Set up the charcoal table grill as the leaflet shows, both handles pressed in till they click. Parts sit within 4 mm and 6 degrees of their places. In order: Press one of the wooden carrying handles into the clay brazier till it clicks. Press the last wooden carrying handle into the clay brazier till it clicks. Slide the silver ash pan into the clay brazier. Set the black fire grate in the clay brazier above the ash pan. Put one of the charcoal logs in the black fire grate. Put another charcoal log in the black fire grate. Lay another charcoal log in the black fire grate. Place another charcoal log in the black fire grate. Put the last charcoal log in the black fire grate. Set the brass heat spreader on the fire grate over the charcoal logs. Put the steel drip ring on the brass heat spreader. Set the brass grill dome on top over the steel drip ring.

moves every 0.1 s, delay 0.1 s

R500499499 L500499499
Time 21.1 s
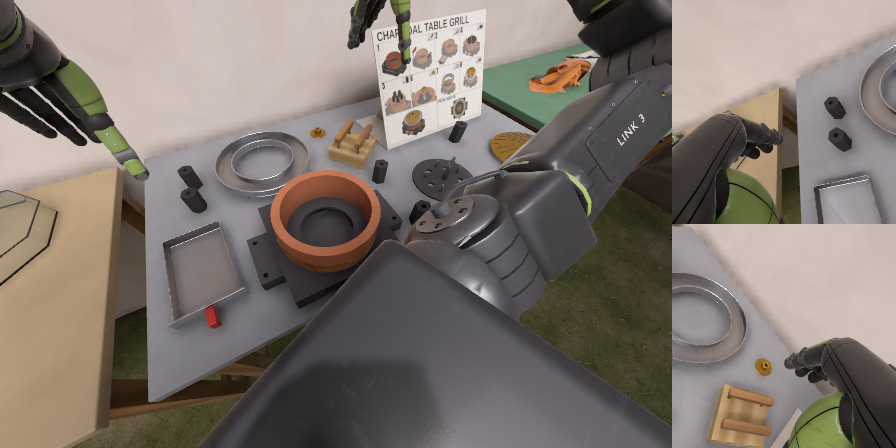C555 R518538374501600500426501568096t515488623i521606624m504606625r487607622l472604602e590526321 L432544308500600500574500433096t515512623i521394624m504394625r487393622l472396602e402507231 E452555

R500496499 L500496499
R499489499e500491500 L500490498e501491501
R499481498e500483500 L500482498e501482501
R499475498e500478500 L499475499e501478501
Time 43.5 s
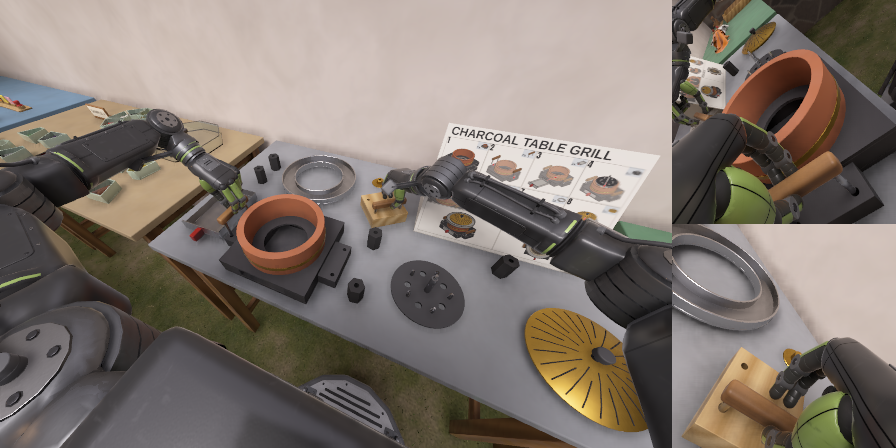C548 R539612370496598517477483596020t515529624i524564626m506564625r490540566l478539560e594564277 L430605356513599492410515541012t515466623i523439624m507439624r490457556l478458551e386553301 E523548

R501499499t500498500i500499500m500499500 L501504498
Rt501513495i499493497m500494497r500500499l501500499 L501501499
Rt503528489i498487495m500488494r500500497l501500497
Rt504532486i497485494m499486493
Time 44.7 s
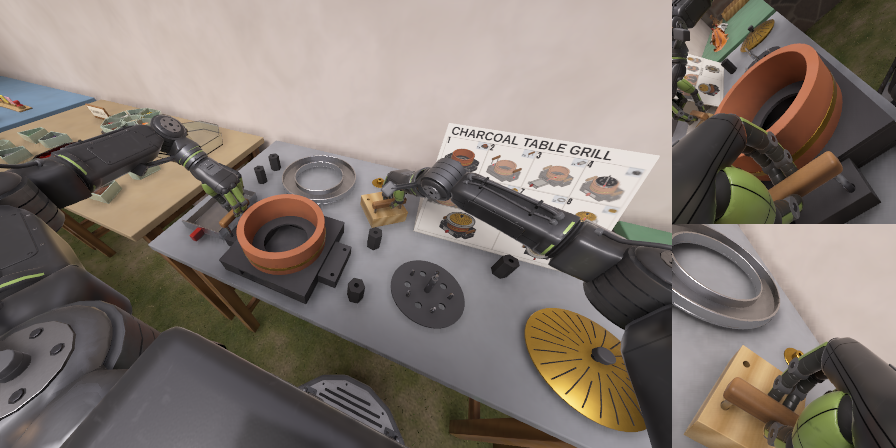C548 R539612370496598517477483596013t515532624i524560625m506560625r490540558l479540552e594564277 L430608356513599492410515541012t516466623i523439624m509439624r490457556l478458551e386554302 E523548

Rm500494497l500501499 L501510499t505459477i497521491m496521489
Rt501514496i499493498r500501499 L501510499
Rt502517495i499492497m500493497l500501499 L500512498
Rt502519494i498491497m500492497r499502499l500501499 L500513498
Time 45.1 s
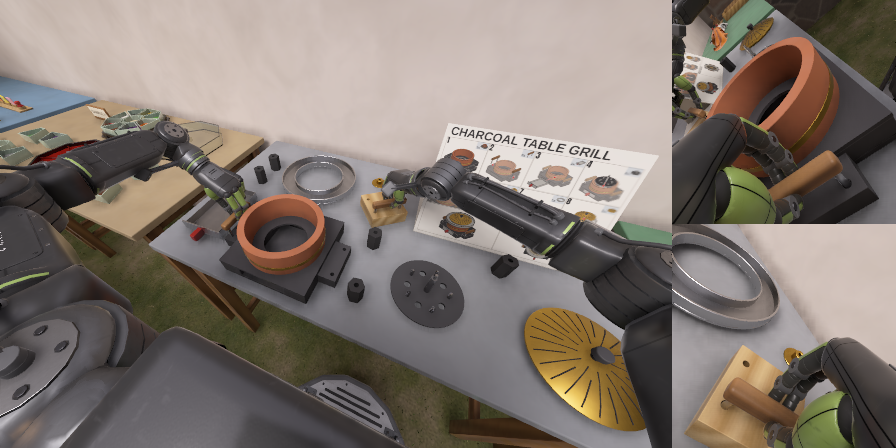C548 R539612371496598517477482596014t515531624i524560625m506560625r490541557l478541551e593564278 L430611357514599493410515541012t516466623i524439624m508439624r490457556l478458551e386554303 E523548

R500500500t502520493
Rt502519493 L500511498
L500509498
L500506498
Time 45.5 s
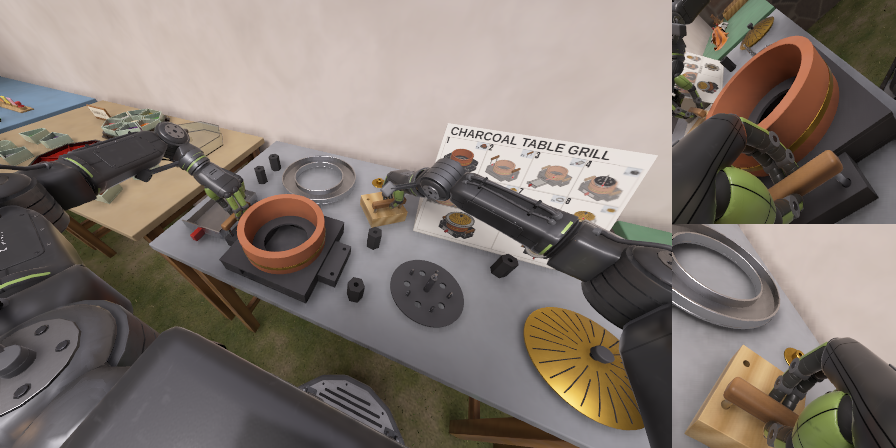C548 R539612371496598517476482596013t515532624i523560625m507560625r490543556l478542551e593564278 L430611357514599493410515541011t516466623i525439624m508439624r490457556l478458551e386555303 E523548

Rt502518494 L500504498
L500503498
hold
hold
L500501498
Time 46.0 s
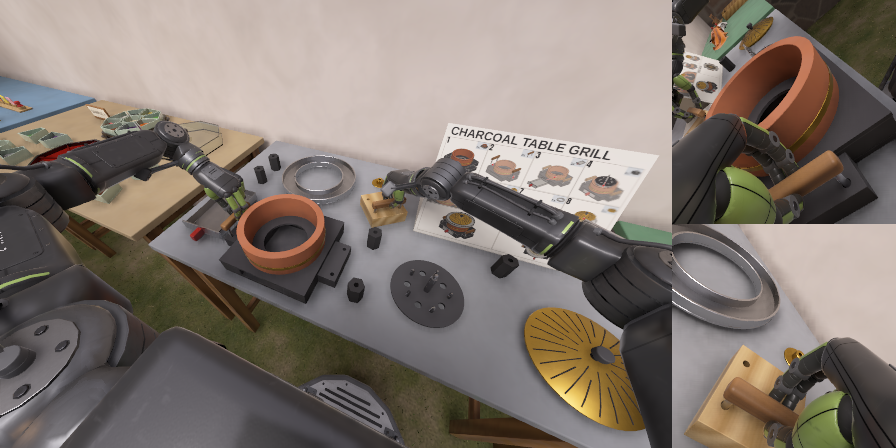C548 R539612371496598517476483596013t515532624i523560625m507560625r490543556l478542551e593564278 L430610357513599492410515541012t516466623i525439624m508439624r490457556l478458551e386554303 E523548

L500499498
L500497498
L500496498
hold
hold
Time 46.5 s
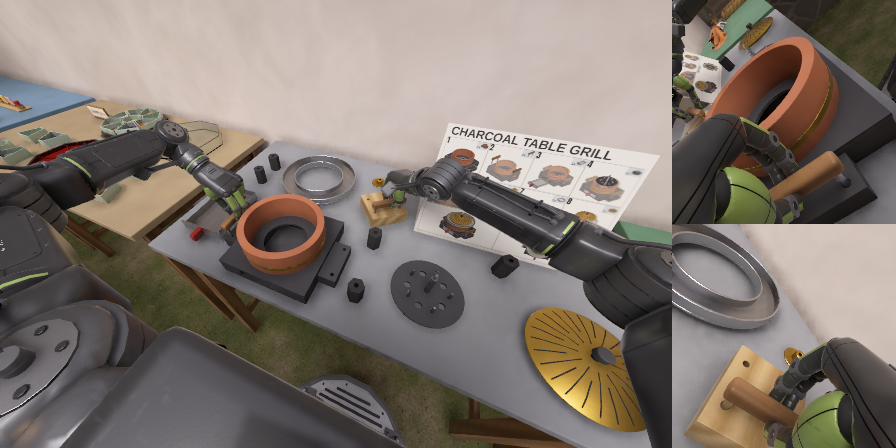C548 R539612370496598517476483596013t515532624i523560625m507560625r490543556l478542551e594564277 L431610356513599492410515541012t516466624i525439625m508439624r490457556l478458551e386554302 E523548

R501490498 Lt502477491i498511496m498511495
R500480498 L499497498t500499500i500501500m500501500
R500466498501499500500 Lt500502500i500498500m500498500
R499456497500497500500e500475503 L499498499t500504500i500496500m501496500
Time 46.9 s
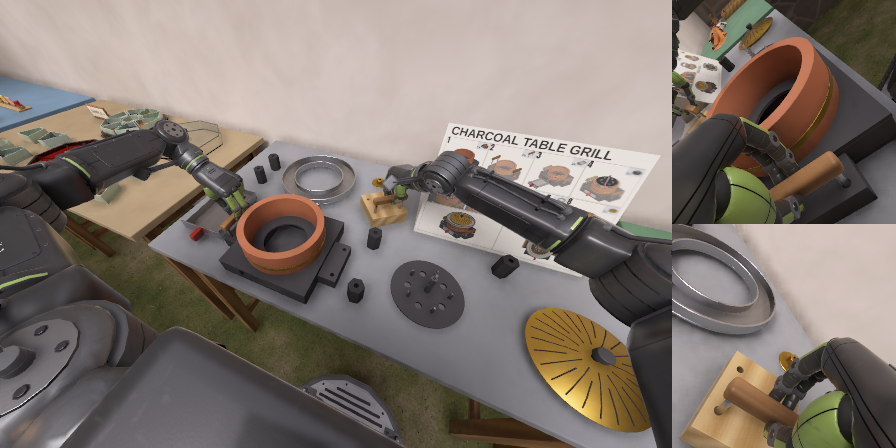C548 R539604370496598517476482595013t515532624i523560625m507560625r490543556l478542551e594560277 L430610356513599492410515541016t516468624i525438625m508438625r490457556l478458551e386554302 E523548

R495452492500491500500e502473501 Lt500509500i500492500m500492500r500501502l500501501
R489454486500484500500 L499498499i499491500m499492500r500503503l501503503
R481464476500482501500 L500493499t499505500i499494500m498495500r500501505l500501504
R475477467500482500500 L501487499i499500500m499499500r500501503l500501503
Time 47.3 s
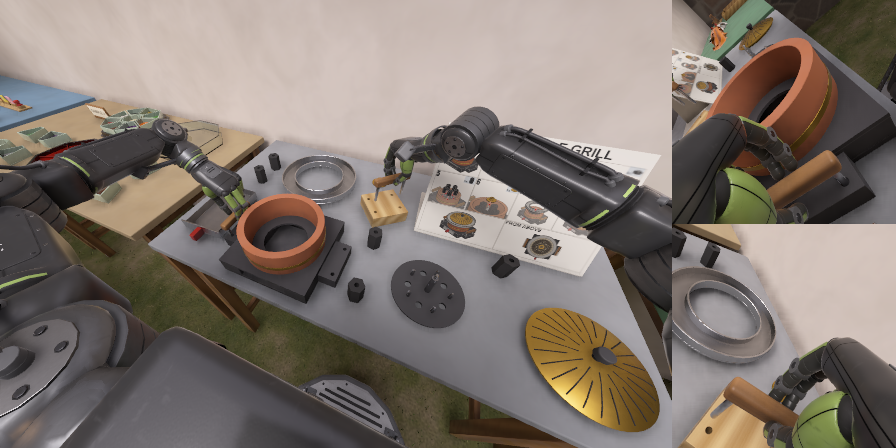C548 R534585365492598516458482589013t515532624i523560625m507560625r490543556l478542551e597551276 L430609356513599492410515541032t516476624i524428625m507429625r490459559l479460553e386554302 E523548

R471489463500481500500 L500478498m499501500r500499505l500499504
R469498461499481500500e503502498 L497473499501499501500r500501505l501501504e500497500
R469507461499482500500e501505500 L489474502502499502500r500501505l501501504e500493500
R469512461499482500500e499510501 L484478504501499503500
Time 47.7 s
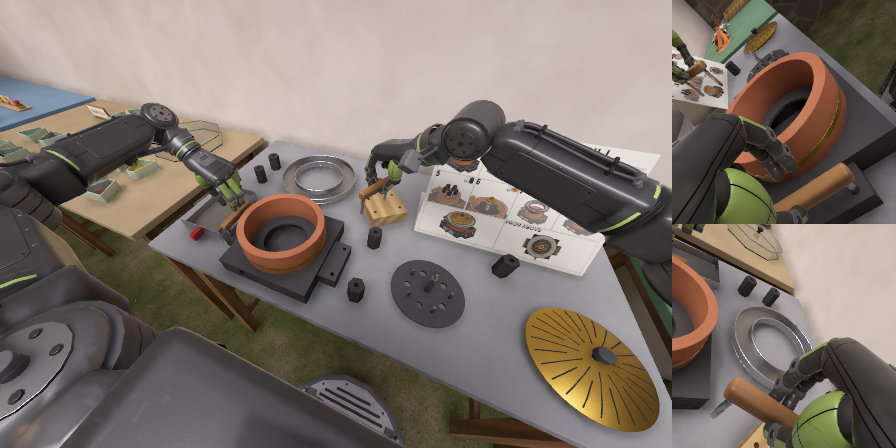C548 R520584348489599513434483573013t515532624i523560625m507560625r490543556l478542551e599552275 L427599357512599494410513540031t515476624i524431625m506430625r490460565l479461558e385553301 E523548

R469516463499481501500e497514502 L486483504501499502500
R470520464499481501500 L490489502
R473521467500482500500t501517494i499491497m499492496 L496493500
R477524470500484500500 L500497499500500501500
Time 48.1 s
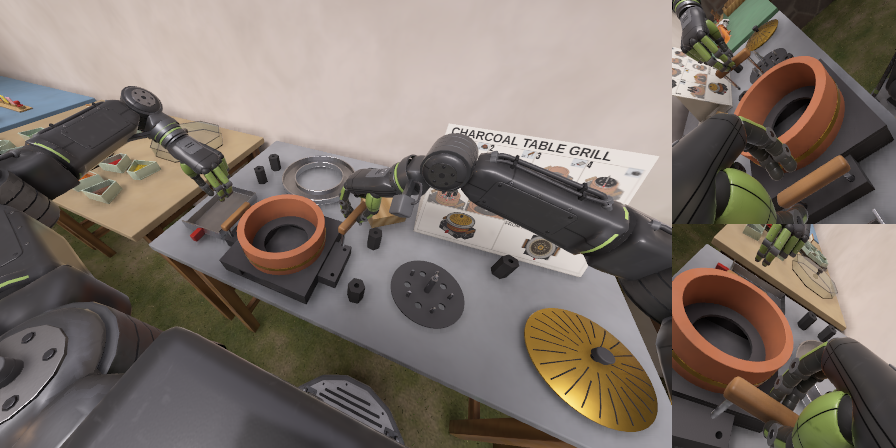C548 R507593333485599508416483552013t515532624i523560625m506560625r490543556l478542551e597559276 L423594359510599495409511540031t515476624i524431625m506430625r490460566l479461559e386552301 E523548

R484521479500488500500
R492515488500492500500
R497508494t502519494
R500502498500499501500
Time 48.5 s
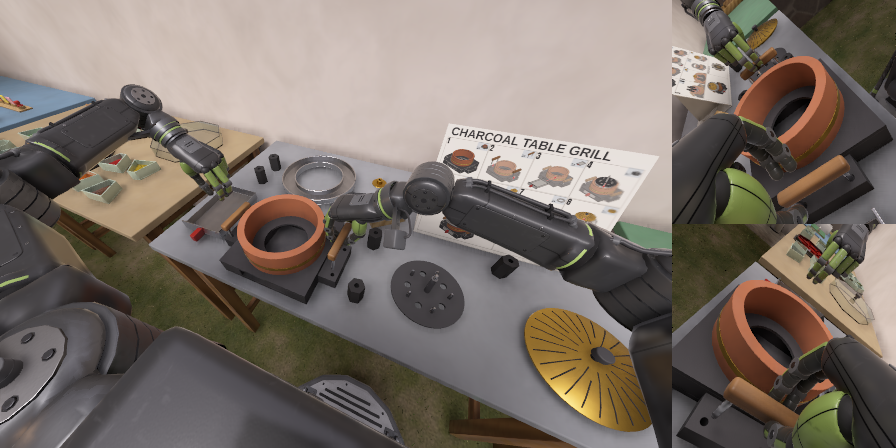C548 R501601327485599506410483540013t515532624i524560625m506560625r490543556l478542551e596564276 L423594359509599494409511540031t515476624i524431625m506430625r490460566l479461559e386552302 E523548

L500499498
R501498499500500500500
hold
hold
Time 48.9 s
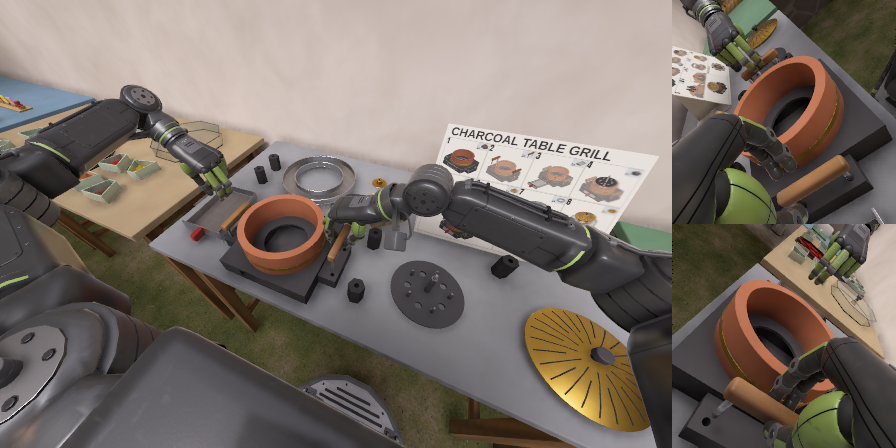C548 R501601327484599506410483540013t515532624i524560625m506560625r490543556l478542551e596565276 L423594359509599495409511540031t515476624i524431625m506430625r490460566l479461559e386552302 E523548

R500502499499499499500
R500504499499499498500t502518494
R499505499499500498500
R499505499499500498500
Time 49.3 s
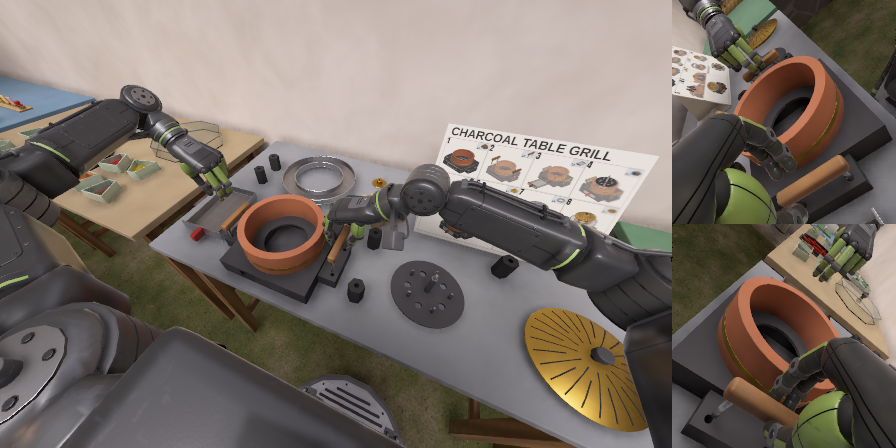C548 R501602327486599505409485540013t515532624i524560625m506560625r490543556l478542551e595565277 L423594359509599494409511540031t515476624i524431625m506430625r490460566l479461559e386552301 E523548

R500505499
R500506499
R501507499
R501506498
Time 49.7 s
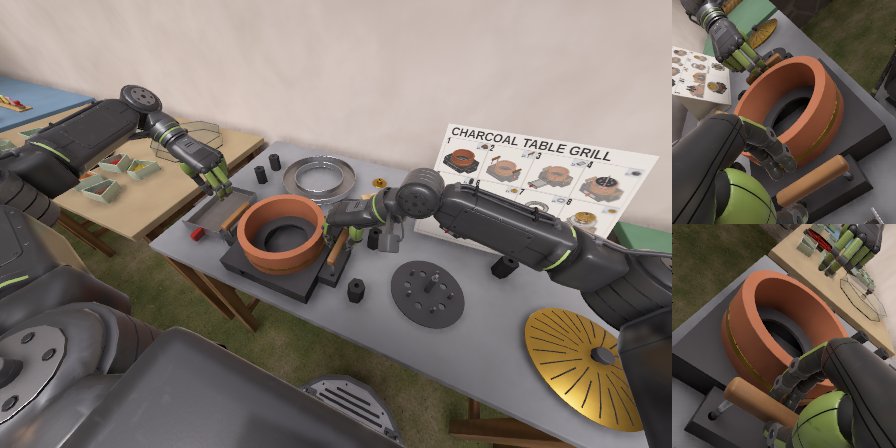C548 R501606327487599504409487539013t515532624i524560625m506560625r490543556l478542551e594566277 L423594359509599494409511540031t515476624i524431625m506430625r490460566l479461559e386552301 E523548

R501503499
hold
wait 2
Lt500502501i500497501
Lt500515502i500481500m500490501r500501505l500500502
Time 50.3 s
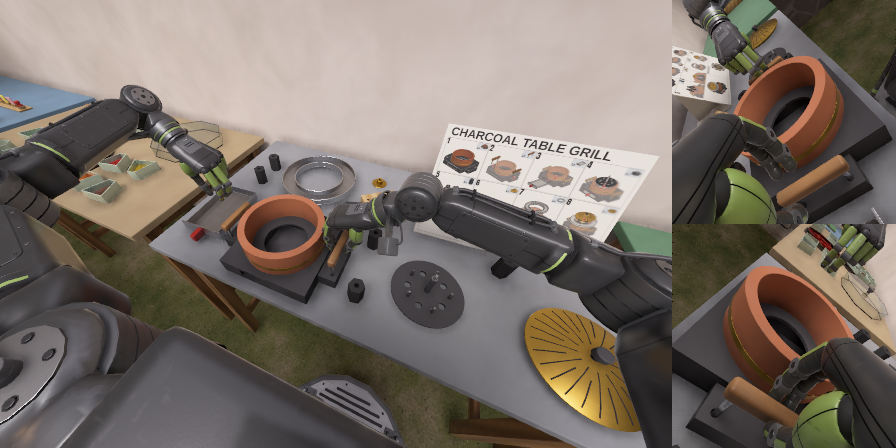C548 R501607327487599504409487540013t515532624i524560625m506560625r490543556l478542551e594567277 L423594359509599494409511540031t515476624i524431625m506430625r490460566l479461559e386552301 E523548

Lt499536498i499463495m500473499r498491529l500500515
Lt500549488i498449484m499451489r495457547l497480540
Lt499543484i497462485m498454485r494419536l492439539
Lt499527484i498475486r498425513l488417510
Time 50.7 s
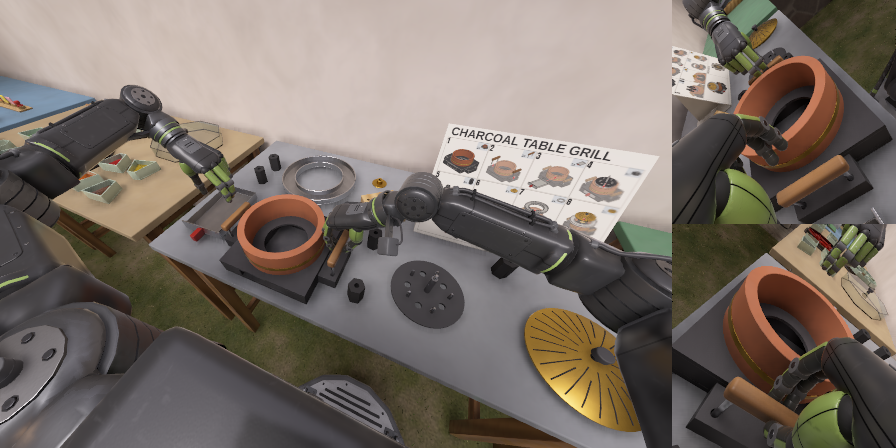C548 R501607327487599504409487540013t515532624i524560625m506560625r490543556l478542551e594567277 L423594359509599494409511540096t515517620i522386617m506394621r487439607l478455589e386552301 E523548

Lt501512491m499484491r502454494l493434486
Lt501505494r503483493l498469480
Lr501489494l501491490
R501495498 L497501498t500496503i500505504m500505504r500499501l502502502
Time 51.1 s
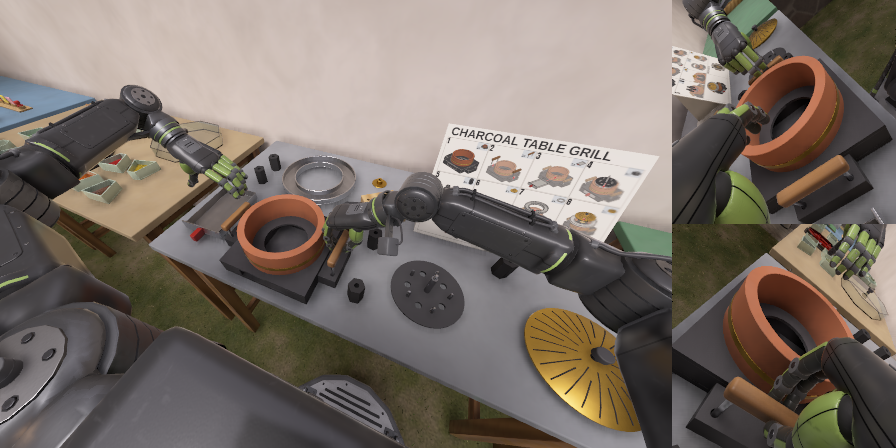C548 R501607327487599504409487540013t515532624i524560625m506560625r490543556l478542551e594567277 L423594359509599494409511540096t515535608i521371607m504371609r487377609l469378587e386552301 E523548

R501487498e500491502 L490504497501499501500t500496505r500502503
R500476498e500485503 L479508495502499502500i500505504
R500466498e500480503 L468513493502498503500t500498502i500499500m499500500
R501466498 L460517492502498504500t500495503i500503502m500502501
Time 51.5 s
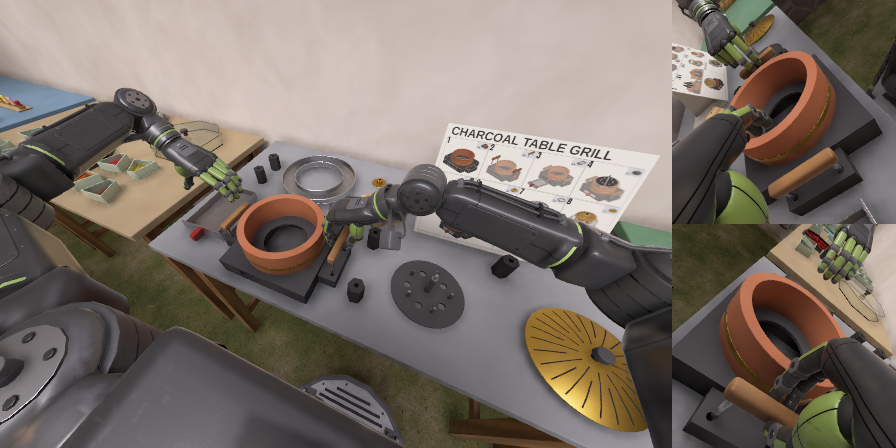C548 R501599327487599504409487540013t515532624i524560625m506560625r490543556l478542551e594560278 L416597358507600496408508539096t515532611i521376611m504376613r487375610l471381591e383552298 E523548

R501473498 L459519492503498505500t500499500i500501501m500501501
R501484498 L468518494502498504500t500497502i500503502
R501492499 L481516496501498503500t500490505i500506503m500503501
R502498499 L492511497501499502500t500499500i500501500m500501500
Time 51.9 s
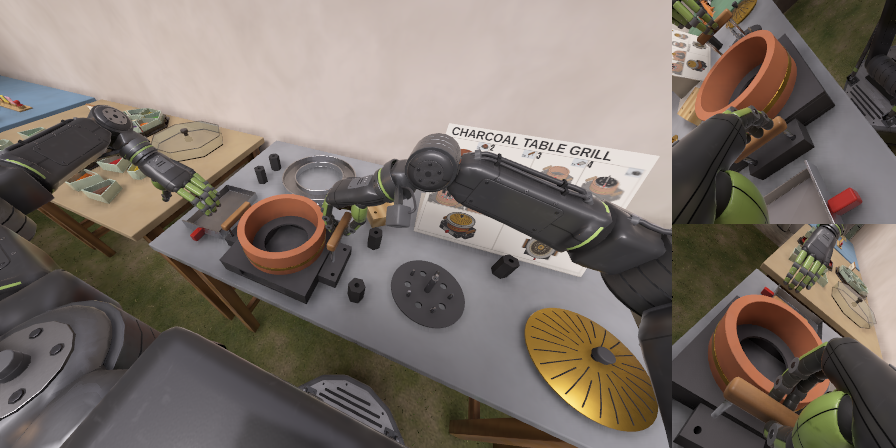C548 R501590327487599504409487540013t515532624i524560625m506560625r490543556l478542551e594557278 L400606356502600499407502536096t515529613i521377613m504376614r487375610l471381591e382553295 E523548

L498503498t500503498i500498499m500499500
Lt500506497
Rt501518494m500493497
hold
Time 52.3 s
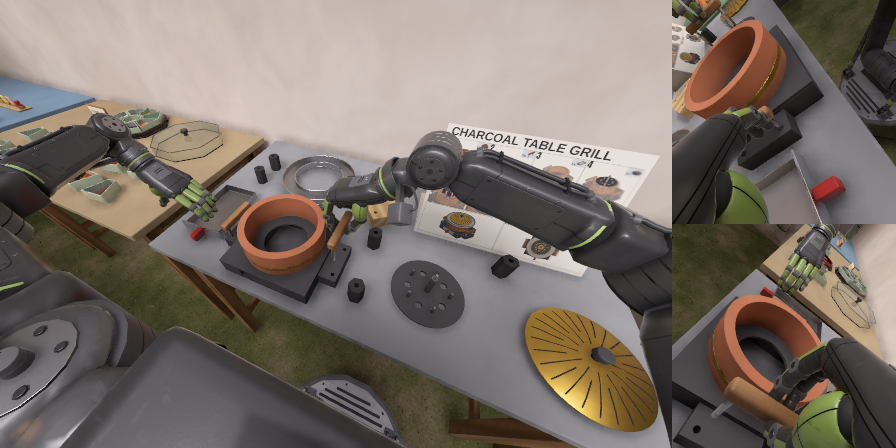C548 R502590327487599504409487540013t515532624i524560625m506560625r490543556l478542551e594557278 L398608356501600500406501535096t515529613i521377612m504376614r487376610l471381591e381553294 E523548

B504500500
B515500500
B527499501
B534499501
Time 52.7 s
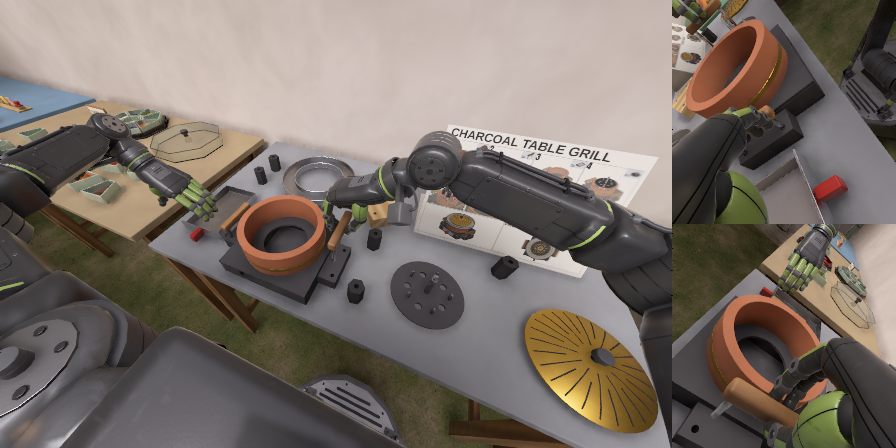C548 R502589328488599505409487540013t515532624i524560625m506560625r490543556l478542551e596557282 L399608356501600501406501535096t515530613i521376612m504376614r487376610l471381591e383553298 E523548

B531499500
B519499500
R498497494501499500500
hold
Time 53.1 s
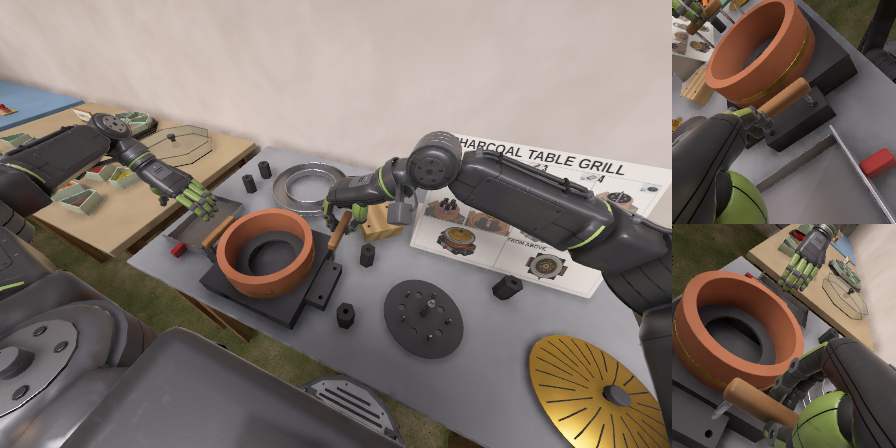C549 R501590326487599503409487540013t515532624i524560625m506560625r490543556l478542551e593556275 L398609354500600499407501536096t515530613i521376612m504376614r487376610l471381591e379553290 E523548

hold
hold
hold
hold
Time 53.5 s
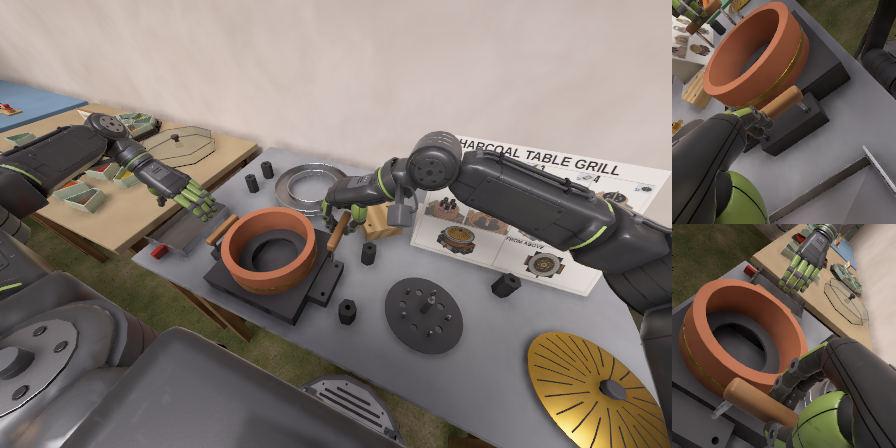C548 R502589327487599504409487539013t515532624i524560625m506560625r490543556l478542551e595557279 L398608356501600500406501535096t515530613i521376612m504376614r487376610l471381591e382553296 E523548

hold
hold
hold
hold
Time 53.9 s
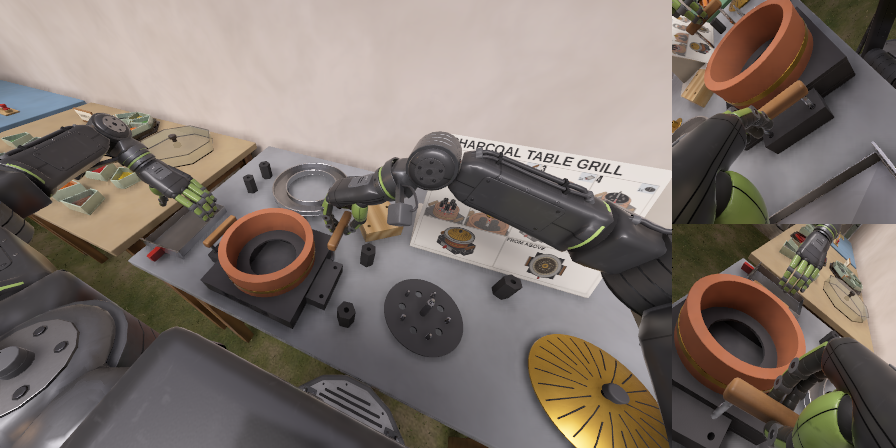C548 R501590327487599504409487539013t515532624i524560625m506560625r490543556l478542551e594557278 L398608355501600500407501535096t515530613i521376612m504376614r487376610l471381591e381553294 E523548

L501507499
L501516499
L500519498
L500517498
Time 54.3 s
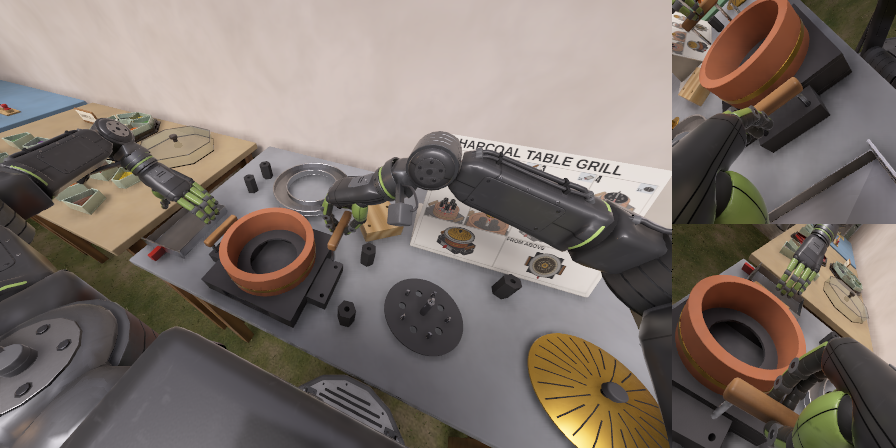C548 R501590327487599504409487539013t515532624i524560625m506560625r490543556l478542551e594557278 L398613355501600500406501535096t515530613i521376612m504376614r487375610l471381591e381554295 E523548

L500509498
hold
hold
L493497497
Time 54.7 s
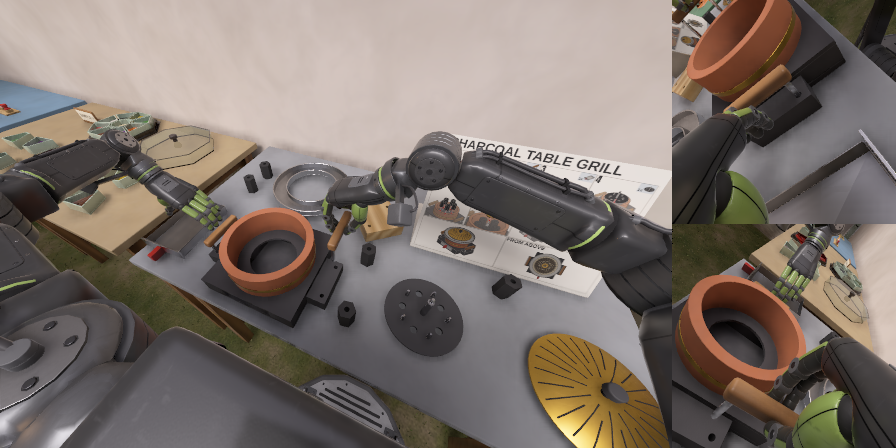C548 R501590327487599504409487539013t515532624i524560625m506560625r490543556l478542551e594557278 L398617355501600500407501536096t515530613i521376612m504376614r487376610l471381591e382554295 E523548

L484496495
Rt503518494 L473495492
L468495491
L474499493
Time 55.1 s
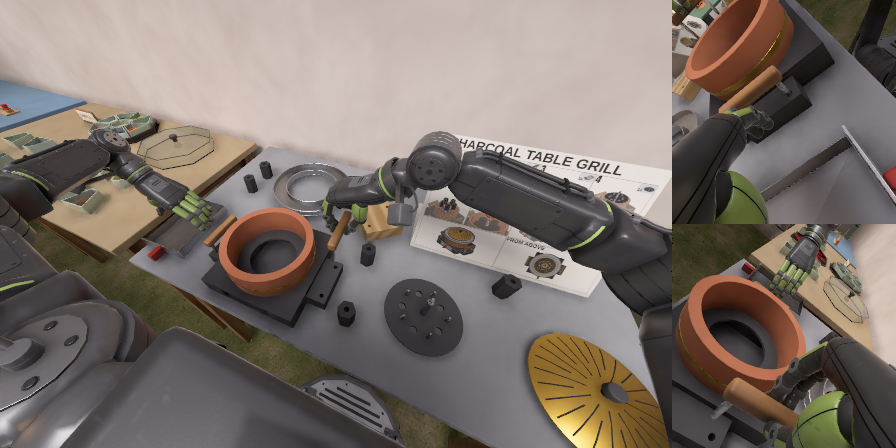C548 R501590327487599504409487539013t515532624i524560625m506560625r490543556l478542551e594557278 L389616353501600500406501535096t515530613i521376612m504376614r487375610l471381591e381554294 E523548

L485504495
hold
L500500499
hold
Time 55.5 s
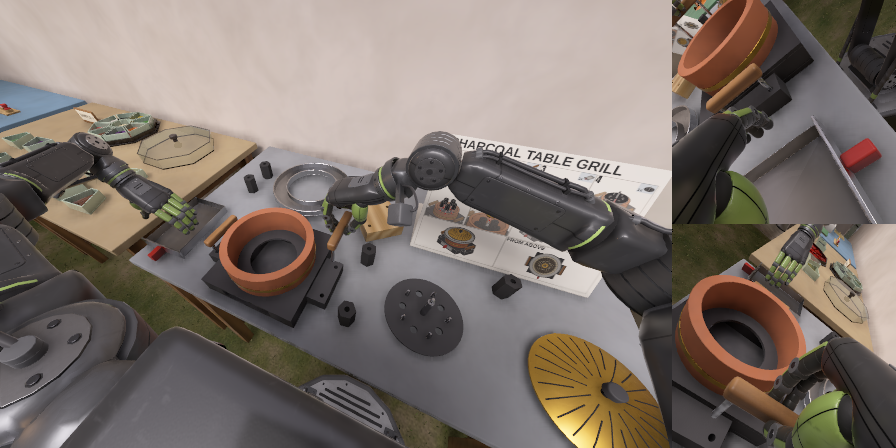C548 R501590327487599504409487539013t516532624i524560625m506560625r490543556l478542551e594557278 L383617352501600500407501536096t515530613i521376612m504376614r487375610l471381591e382555295 E523548

hold
L501504498
L503511498
L503516498
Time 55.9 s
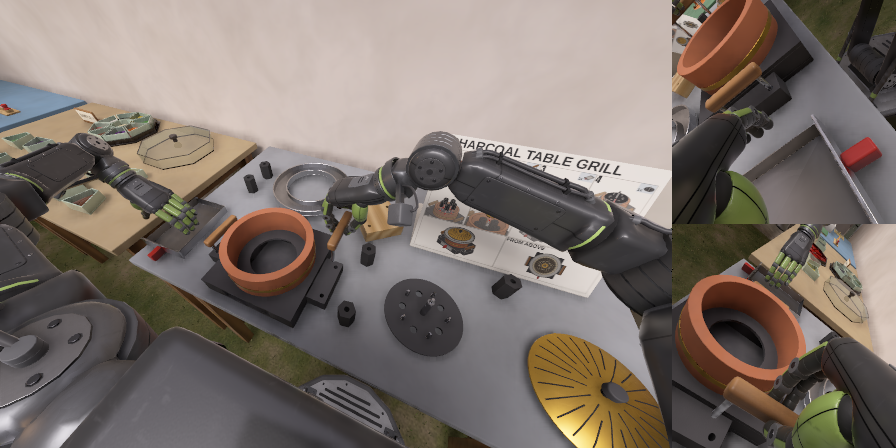C548 R501590327487599504409487539013t516532624i524560625m506560625r490543556l478542551e594557278 L383619352501600500407501535096t515530613i521376612m504376614r487375610l471381591e382555295 E523548

L502518499501500501500t500496503i500506505m500506505r500507505l501506506
L502515499t500490507i500512509m500512509r500513509l501512510
L502511498t500489507i500513509m500513509r500513508l501512509
L501505498i500515508m500514507r500513507l500511507
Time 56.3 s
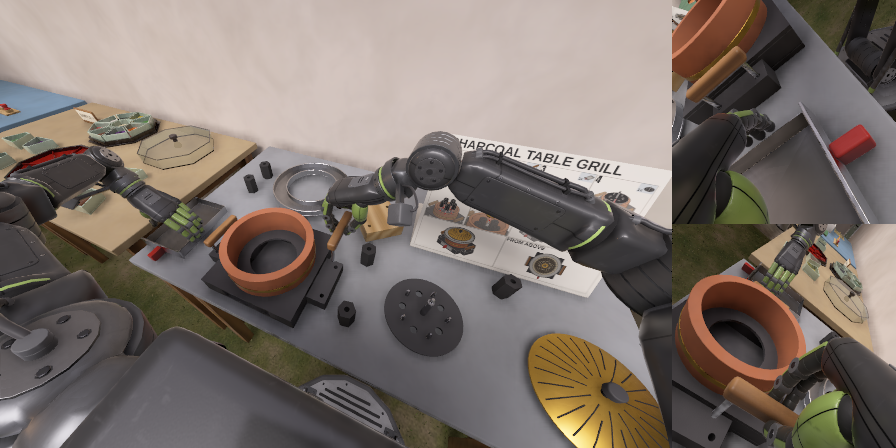C548 R501590327487599504409487539013t516532624i524560625m506560625r490543556l478542551e594557278 L384626352500600500407500536096t515524617i521383618m504384620r487384617l472390598e383557296 E523548

Lt500498501i500501500m500510503r500501500l500512507
Lt501490503i500513504m500504500r500501500l499499500
Lt502470508i500520505m500506499r500503501
L500501499t503456508i499528507m500512501r500506502
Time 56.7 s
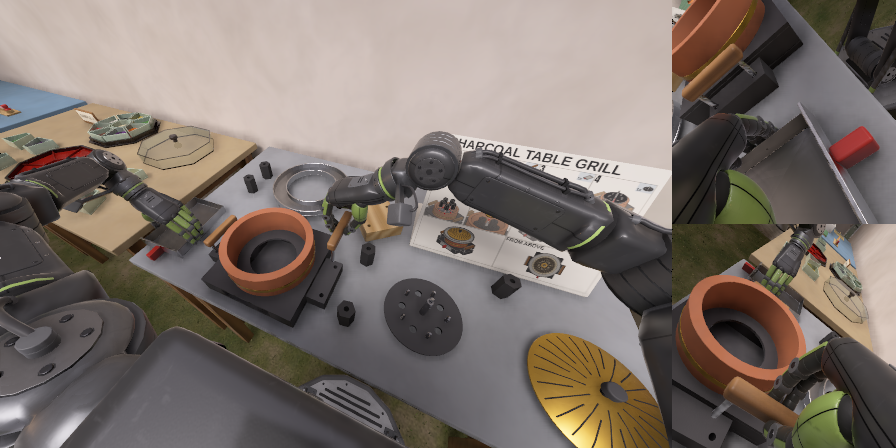C548 R501590327487599504409487539013t516532624i524560625m506560625r490543556l478542551e594557278 L384627352501600500407500536096t515522618i521387620m504389623r487388619l472400605e383557297 E523548

Lt501459507m500514501
Lt500455505i499533509m500519504r500507502l501503502
L500502499t499455505r501507502
Lt498456505i500535509
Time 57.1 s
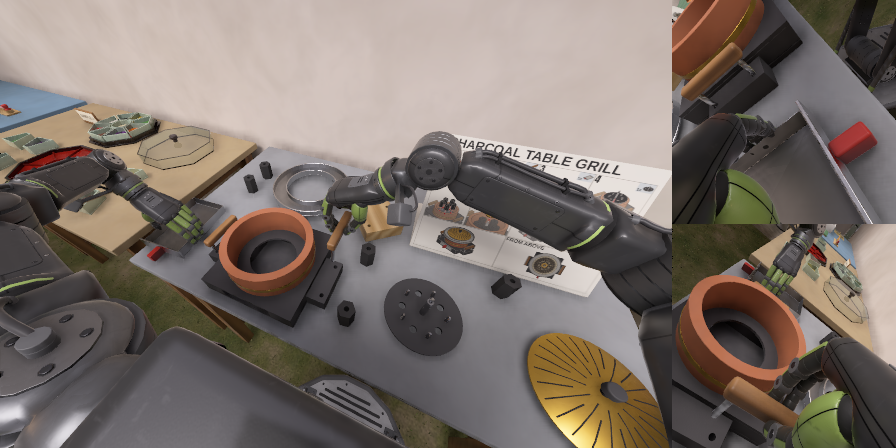C548 R501590327487599504409486539013t516532624i524560625m506560625r490543556l478542551e594557279 L384627352500600501407500536096t518518620i520385620m504389623r487389619l472398603e383557297 E523548

hold
L500504499t496456504i500538509
hold
hold
L500499499t495456504i500537509m501519502
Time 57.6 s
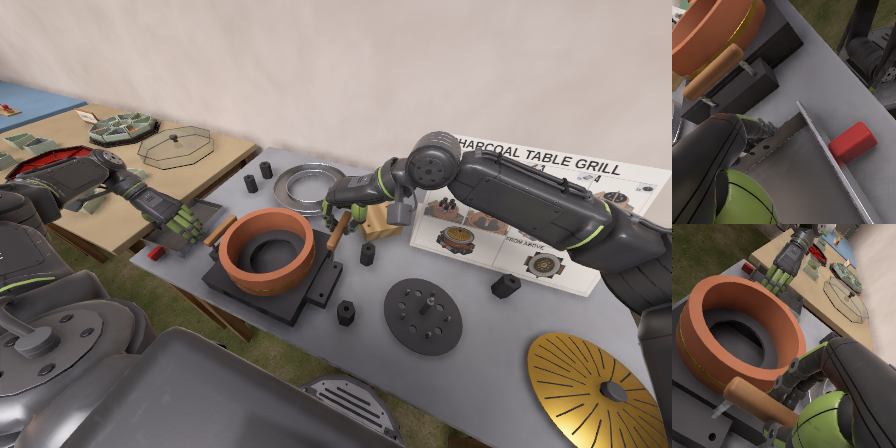C548 R501590327487599504409486539013t516532624i524560625m506560625r490543556l478542551e594557279 L384627352500600500406500535096t518519620i521385620m504389624r487389619l472400604e383557297 E523548

L500493498
L500483498
L501473496t494456504r501508502
L502468494
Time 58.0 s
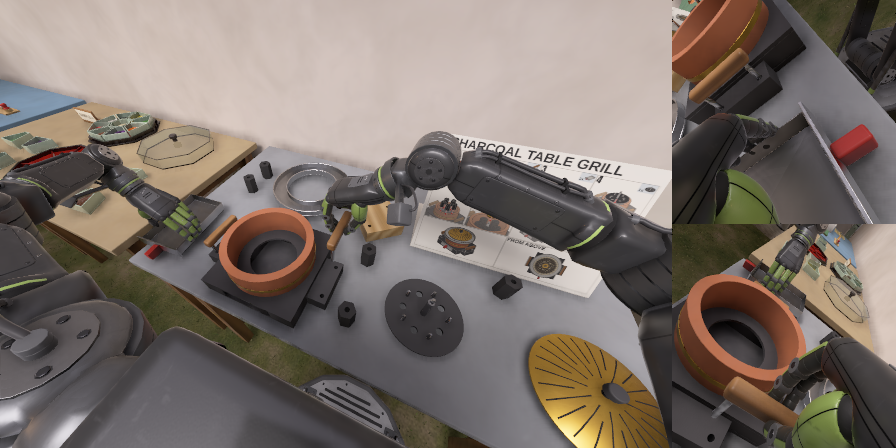C549 R501590327487599504409487539013t516532624i524560625m506560625r490543556l478542551e595557278 L384621351500600500407500536096t516519620i521385620m504388624r488388619l472400604e382555294 E523548

L502469494
Rt501518494m499494498 L502477496
L501485497
L500493498
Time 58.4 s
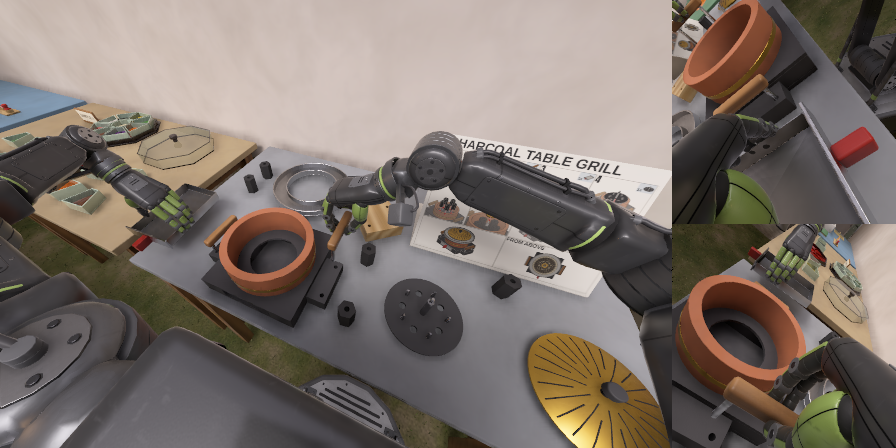C548 R501590327487599504409486539013t515532624i524560625m506560625r490543556l478542551e594557278 L384611350500600500407500535096t514519620i522385620m504388624r488388619l472400604e380553291 E523548

Lt497457504
hold
hold
B496500500
Lt498458504m501519502r500510503 B484500500
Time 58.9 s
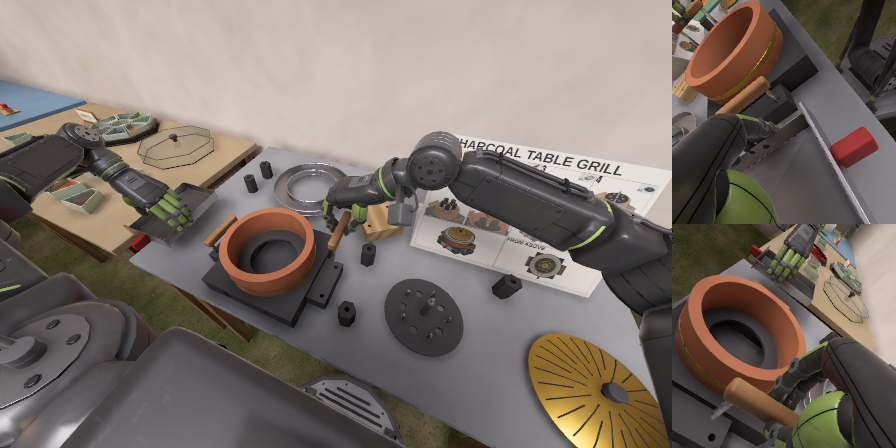C548 R501590327487599504409487539013t515532624i524560625m506560625r490543556l478542551e594557278 L384611350500600500406500535096t514519620i522385620m504388624r488388619l472400604e379553290 E523548

L500497497 B470500500
B465500500
L499495493501500499500 B472500500
Rt503517494 B486500500
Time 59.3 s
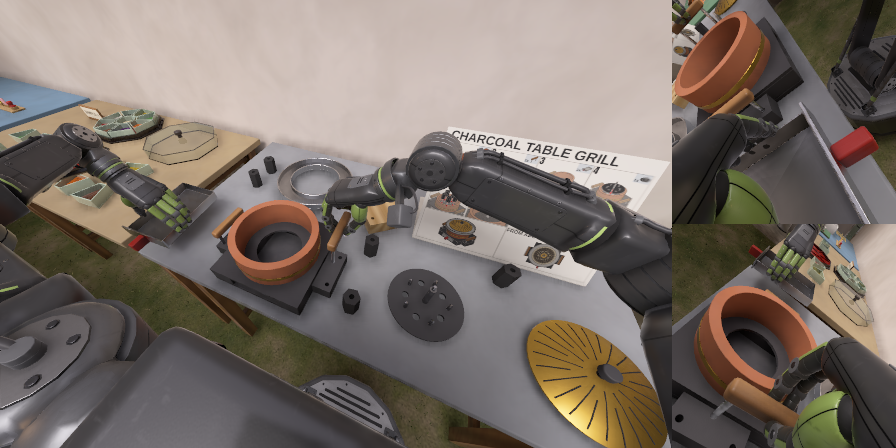C548 R501589326487599505409486539013t515532624i524560625m506561625r490543556l478542551e594556277 L384611350500600501406500535096t515519620i522385620m505388624r488388619l472400604e379553289 E523548

hold
hold
L503500504
hold
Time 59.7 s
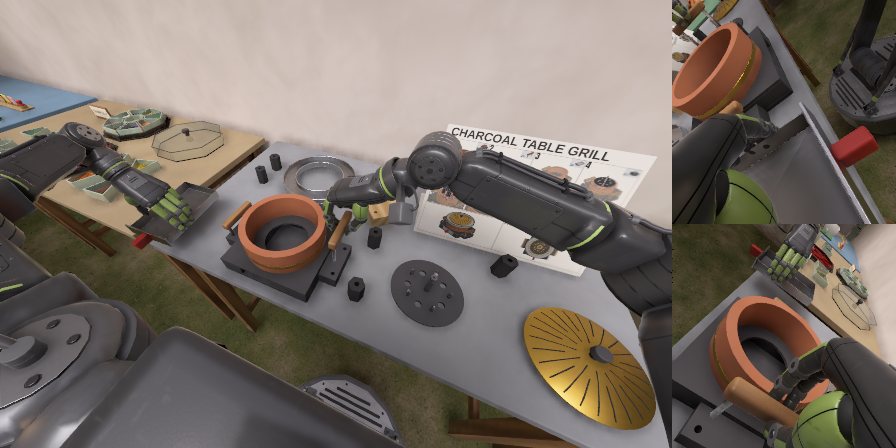C548 R502590328487599504409487539013t515532624i524560625m506560625r490543556l478542551e594557278 L385611351500600500407500536096t515519620i522385620m505388624r488388619l472400604e380554292 E523548

hold
hold
Lt498459504i498538509r500511503
hold
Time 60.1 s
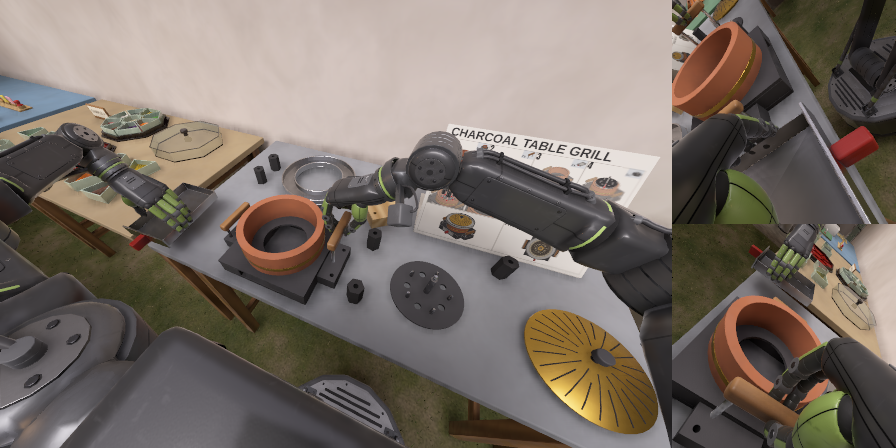C548 R501589327487599504409487539013t515532624i524560625m506560625r490543556l478542551e595557279 L384611350501600500407500535096t515519620i522385620m505388624r488388619l472400604e380554292 E523548

hold
L501493498
L500486496
L500479495
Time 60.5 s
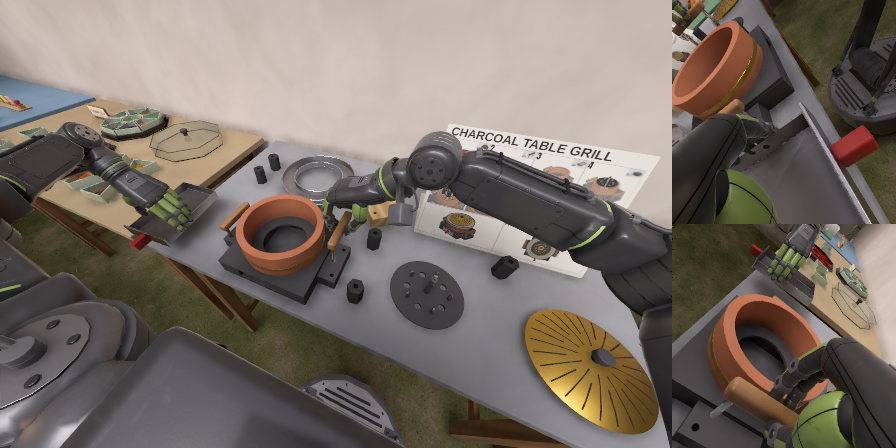C548 R501590327487599504409487539013t515532624i524560625m506560625r490543556l478542551e594557278 L384610350500600500407500536096t515519620i521385620m504388624r487388619l472400604e379553290 E523548

L501474495
L502471496
L502472497
L501478497m501518502r501512504
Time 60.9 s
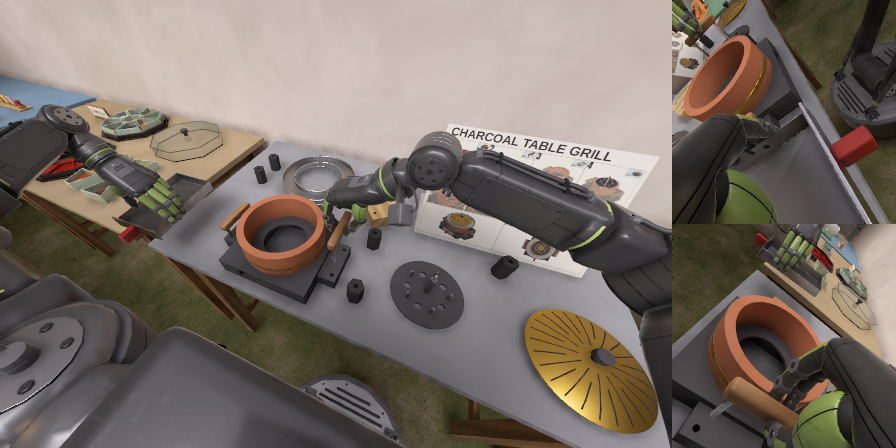C548 R502590327487599504409487539013t515532624i524560625m506560625r490543556l478542551e594557278 L384599349500600500406500535096t515519620i521385620m504388624r487388619l472400604e379552289 E523548

L501485497
L501491498
Lt496460505r501514504
hold
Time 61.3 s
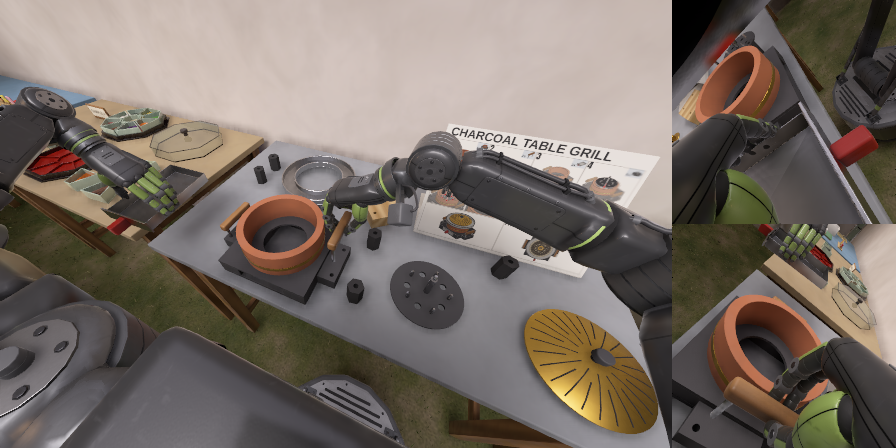C548 R501590327487599504409487539013t515532624i524560625m506560625r490543556l478542551e594557278 L384594349500600500406500535096t516519620i521385620m504388624r488388619l472400604e379552289 E523548

hold
hold
hold
Rt502518494i498490497m500492497 L501499498
Lm501516501
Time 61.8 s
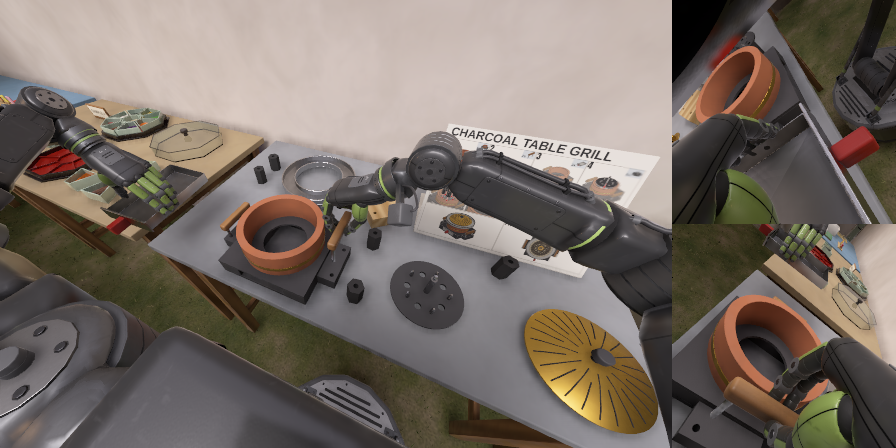C548 R501590327487599504409487539013t515532624i524560625m506560625r490543556l478542551e594557278 L385594349500600500406500535096t515521620i521386621m504390624r488390620l472400604e379552289 E523548

hold
L501497498
Rt501517494i499491496m500493497
Rt501516495i499491497 B500499500
Rt501515495m500494498 B500490500
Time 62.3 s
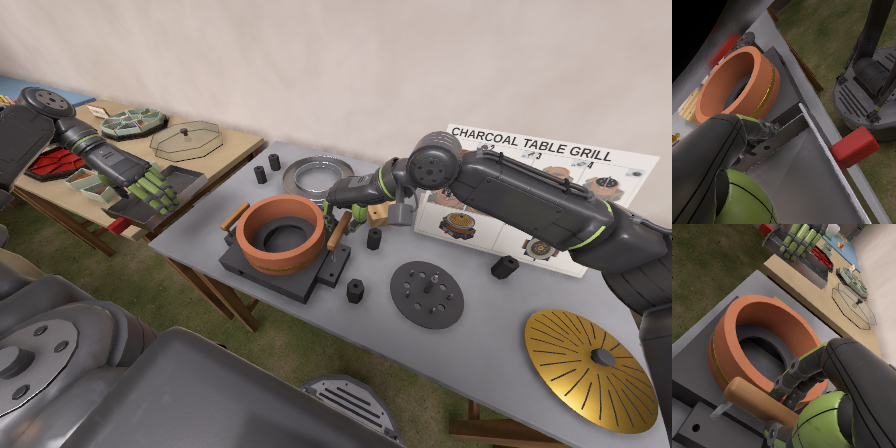C548 R501590327487599504409487539013t515532624i524560625m506560625r490543556l478542551e595557278 L385594349500600500406500535096t515521620i521386621m504390624r488390620l472400604e379552289 E523548

Rt502517494m499493497 B500475500
B501463501
Rt502516495 B501460500
B501466500
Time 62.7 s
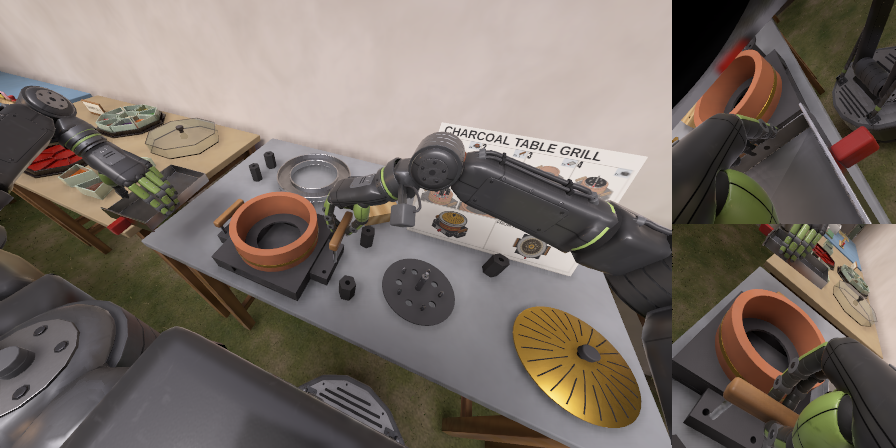C549 R503590326487599504409487539013t515532624i524560626m506560625r490543556l478542551e599557276 L386594348500600500406500535096t515521620i521386621m504390624r488390620l472400604e382552287 E523548

B500481500
hold
hold
hold
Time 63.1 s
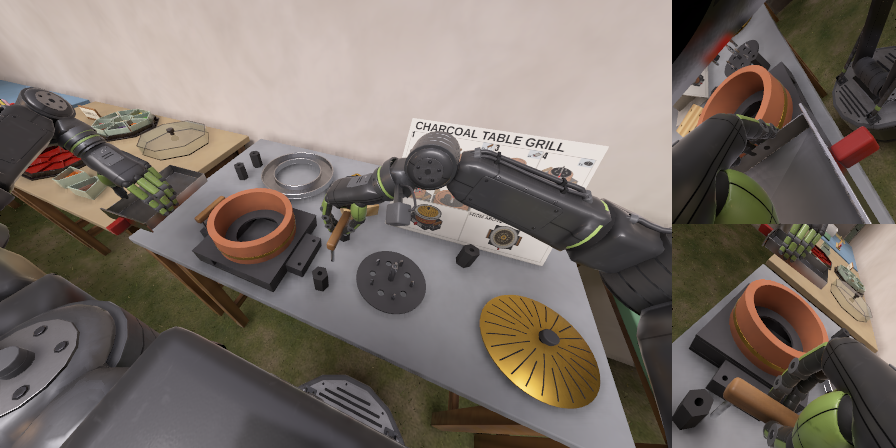C548 R500590327487599504409486539013t515532624i524560626m506560625r490543556l478542551e591557280 L383593349500600500406500535096t515521620i521386621m504390624r488390620l472400604e377552290 E523548

hold
Lt495458505i499537508m501515501
hold
hold
